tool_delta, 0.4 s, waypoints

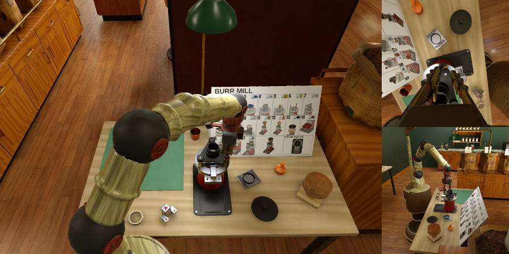R 136 850 606, 0 100 -1, -20 -1 -98, 32. Base. Camera 1084, -1 75 67, 100 1 0

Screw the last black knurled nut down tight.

R500501500501501492486
